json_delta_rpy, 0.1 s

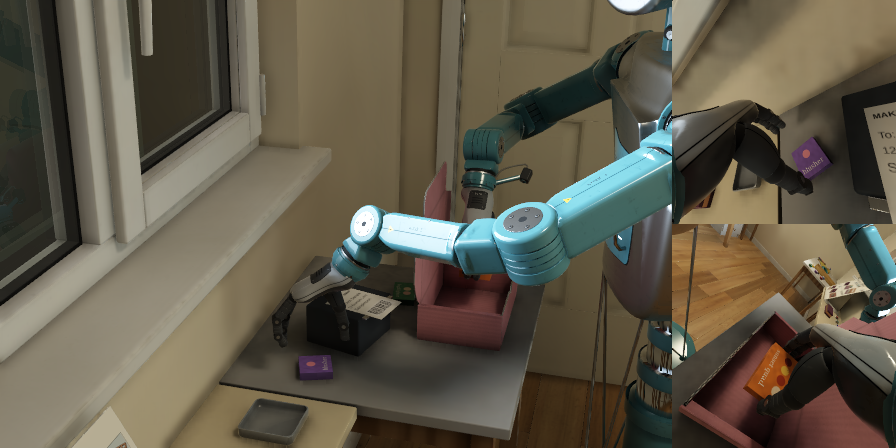R 378 -61 99, 0 -1 -100, 20 98 -1, 80, tips 15 -1 124, 21 94 125, 4 94 125. L 660 198 73, 0 0 -100, -99 -17 0, 89, tips 15 5 124, 21 -99 125, 4 -99 125. Base. Camera 486 1638 890, 9 -92 -39, -100 -9 0

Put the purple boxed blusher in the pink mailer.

{"right": {"position": {"x": 0.6, "y": -0.4, "z": -10.1}, "grip": 0.68}, "left": {"position": {"x": 0.0, "y": 0.0, "z": -11.0}, "grip": 0.89, "thumb": {"thumb_x": -0.2, "thumb_y": -2.2, "thumb_z": 0.1}, "index": {"index_x": 0.0, "index_y": 2.5, "index_z": 0.1}, "middle": {"middle_x": 0.0, "middle_y": 2.5, "middle_z": 0.0}}}
